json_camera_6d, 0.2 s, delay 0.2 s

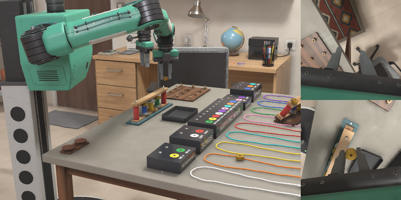R 69 -106 1918, 2 96 27, 99 -6 11, 25. L -28 -184 2182, 2 96 27, -46 -23 86, 42. Base. Camera 569, -2 -96 -27
{"right": {"position": [0.069, -0.106, 1.918], "rotation": [-0.125, -0.263, 0.957, 0.992, -0.056, 0.114], "gripper": 0.025}, "left": {"position": [-0.028, -0.184, 2.182], "rotation": [-0.888, 0.144, -0.437, -0.460, -0.233, 0.857], "gripper": 0.042}, "base": [0.000, 0.000, 0.000]}

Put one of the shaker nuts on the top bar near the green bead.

{"right": {"position": [0.059, -0.107, 1.938], "rotation": [-0.126, -0.268, 0.955, 0.992, -0.057, 0.115], "gripper": 0.012}, "left": {"position": [-0.028, -0.184, 2.181], "rotation": [-0.888, 0.144, -0.437, -0.460, -0.233, 0.857], "gripper": 0.042}, "base": [0.000, 0.000, 0.000]}
